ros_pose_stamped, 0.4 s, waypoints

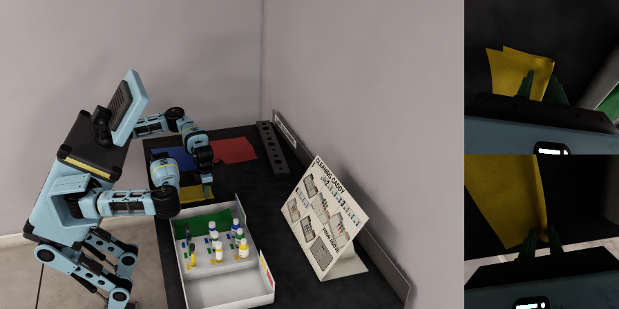R 354 -6 31, 0 2 -100, 20 -98 -2, 23. L 534 31 33, -1 1 -100, 20 -98 -1, 31. Base. Camera 595 -1563 1216, 3 85 -53, 100 -5 -2
right_pose: {position: {x: 0.3536, y: -0.0064, z: 0.0315}, orientation: {x: -0.995, y: -0.102, z: -0.001, w: 0.011}}
right_gripper: {position: 0.0233}
left_pose: {position: {x: 0.5337, y: 0.0309, z: 0.0328}, orientation: {x: -0.995, y: -0.102, z: 0.002, w: 0.007}}
left_gripper: {position: 0.0311}
base: {forward: 0.0000, left: 0.0000, turn_left: 0.000}

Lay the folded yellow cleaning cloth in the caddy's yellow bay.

right_pose: {position: {x: 0.3545, y: -0.0096, z: 0.0191}, orientation: {x: -0.994, y: -0.105, z: 0.001, w: 0.023}}
left_pose: {position: {x: 0.5345, y: 0.0263, z: 0.0205}, orientation: {x: -0.994, y: -0.102, z: 0.005, w: 0.024}}
